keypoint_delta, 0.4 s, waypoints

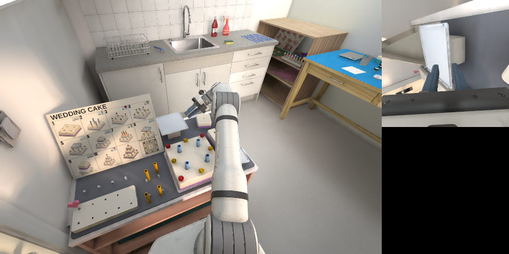R -16 618 756, -77 56 -31, 52 83 22, 24. Base. Camera 744, 0 69 72, 100 0 0

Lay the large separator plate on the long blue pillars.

R505545502485446493468456486
